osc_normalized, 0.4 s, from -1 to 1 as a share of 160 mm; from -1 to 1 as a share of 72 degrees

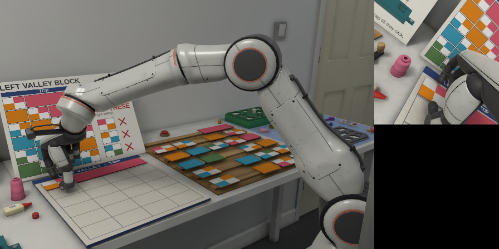R 704 362 12, 3 -1 -100, 100 1 3, 33, tips 22 28 157, 23 102 157, 9 63 91, -14 60 82, -32 59 74. Base. Camera -243 666 479, 75 -60 -30, -62 -78 2

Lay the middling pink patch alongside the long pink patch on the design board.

[-0.047, -0.143, 0.149, 0.000, 0.000, 0.000, 0.49, -0.007, 0.013, 0.019, -0.009, 0.023, 0.037, 0.000, -0.004, 0.071, 0.003, -0.028, 0.047, 0.007, -0.026, 0.039, 0.000, 0.000, 0.000]
